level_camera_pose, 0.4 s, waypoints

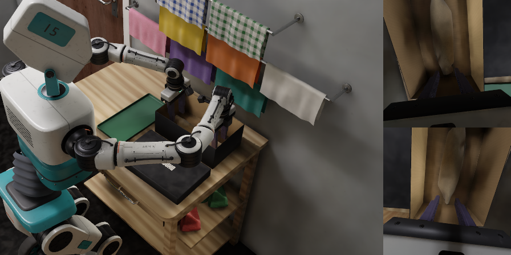R 205 1412 1387, 7 99 9, 63 -11 77, 49. L 34 1412 1529, 8 99 9, -63 12 -76, 49. Base. Camera 1480, 5 70 72, 100 -7 0
R551853597507599509563489577049 L509853632508599509437512424049 B500500500

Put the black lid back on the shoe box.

R553835595512598514563482576055 L506835633512598515437519424055
